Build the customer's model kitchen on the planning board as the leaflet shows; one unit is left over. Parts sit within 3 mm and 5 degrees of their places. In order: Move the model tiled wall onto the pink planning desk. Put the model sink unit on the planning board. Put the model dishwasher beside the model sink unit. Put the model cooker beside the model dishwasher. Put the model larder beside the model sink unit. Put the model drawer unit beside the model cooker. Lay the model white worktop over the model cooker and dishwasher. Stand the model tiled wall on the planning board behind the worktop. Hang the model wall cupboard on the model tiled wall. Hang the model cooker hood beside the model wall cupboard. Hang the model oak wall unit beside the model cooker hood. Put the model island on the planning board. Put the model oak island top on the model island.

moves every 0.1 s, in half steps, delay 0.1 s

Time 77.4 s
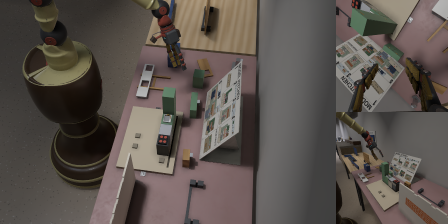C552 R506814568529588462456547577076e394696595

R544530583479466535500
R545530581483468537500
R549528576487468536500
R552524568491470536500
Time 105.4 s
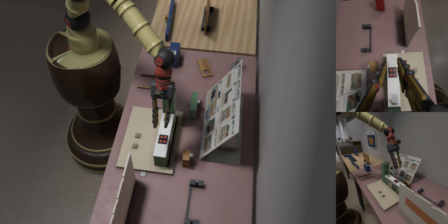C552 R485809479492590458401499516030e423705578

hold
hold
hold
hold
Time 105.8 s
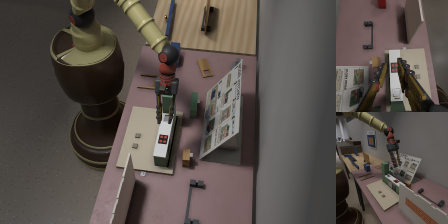C552 R488809482493590458401499516030e426705581

hold
hold
hold
hold
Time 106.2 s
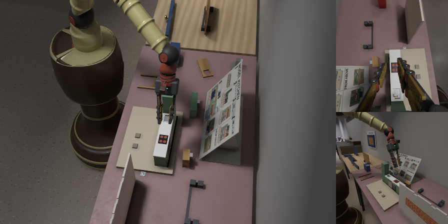C552 R488809483492590458401499516030e426705582

hold
hold
R496496501
R494494497
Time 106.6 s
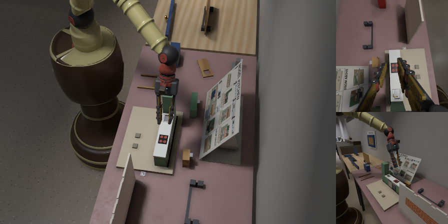C552 R488809482492590458401499516030e426705581

R483494482498500500500
R471492464494500501500
R454490440492500501500
R443486423490500501500
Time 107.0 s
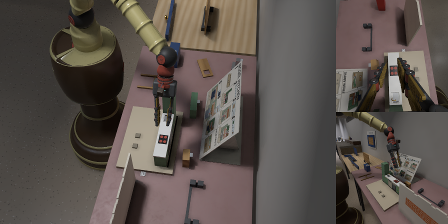C552 R485809478492590456401499516030e425705580

R438484415490500501500
R438486415490500501500
R438484415488500502500
R436484416488502502500
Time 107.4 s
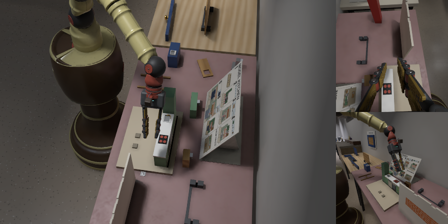C552 R473807461491587451401499516030e421707574

R436484416488502502500
R438484415488500500500
R438488415488500502500
R438490415488500502500
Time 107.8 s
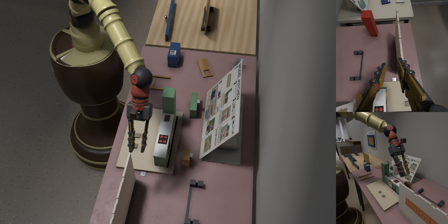C552 R460804443490583445401500517030e417710566

R449500422488500502500
R460510431488500502500
R475524447492500501500
R485530462
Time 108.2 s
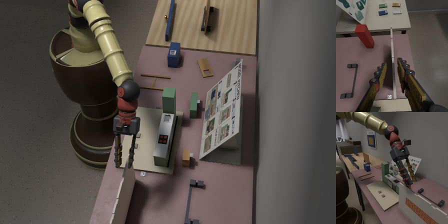C552 R449805426489579439401500517030e414715558

R493524481
R497510492
hold
R496496503
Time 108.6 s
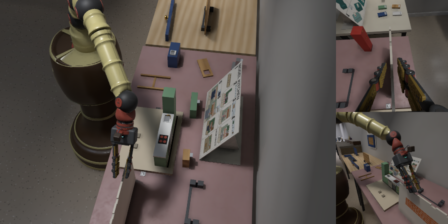C552 R448811420489578438401500517030e414720553

hold
hold
R498500500
R500504498
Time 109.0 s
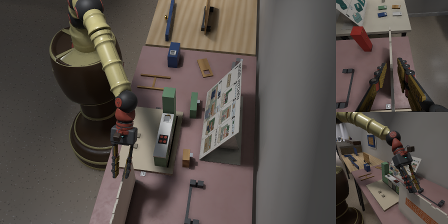C552 R447811420489578438401500517030e414720553

R499514492
R498526484
R495534476
R492538473
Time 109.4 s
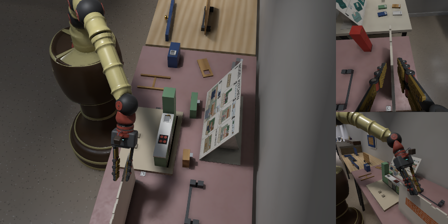C552 R448814418489578438401500517030e415723551

R492536471
R493532475498500498487
R496520482
R497510490
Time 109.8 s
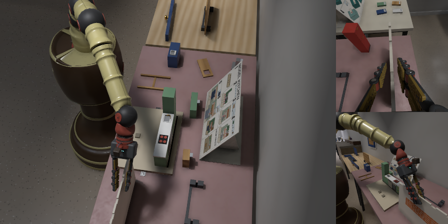C552 R446823411489578438401500517030e415731545

hold
hold
hold
R496496503500500500483
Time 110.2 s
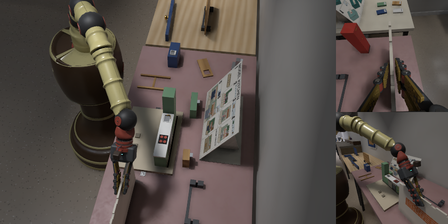C552 R446825410489577438401500517017e416733544

hold
hold
hold
hold
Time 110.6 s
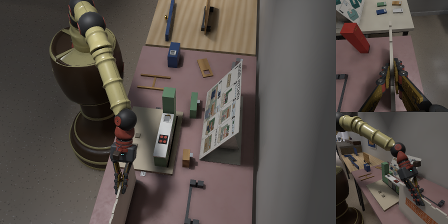C552 R446825410489578438401500517008e416733544

hold
hold
hold
R498492502
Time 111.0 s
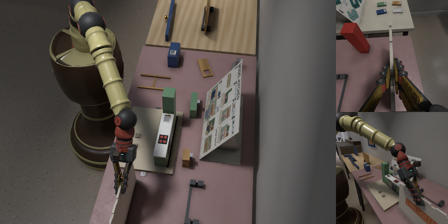C552 R446825410489578438401500517007e416733544

R498484502
R499464504
R499444504
R501426510
